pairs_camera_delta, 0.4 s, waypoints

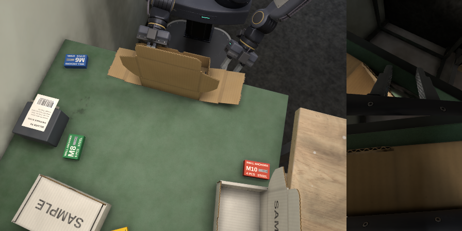R -93 -188 906, -26 96 7, 96 26 -10, 2. L 198 -154 959, -49 74 46, 87 38 32, 40. Base. Camera 1629, 1 -35 -93

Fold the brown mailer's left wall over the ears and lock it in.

R: position x=+1 y=+2 z=+2 rotation rx=+0.2 ry=-0.6 rz=-0.2 grip=-2 | L: position x=-25 y=-27 z=-62 rotation rx=+2.1 ry=-7.7 rz=+3.0 grip=+1 | base forward=+0 left=+0 turn_left=+0.0
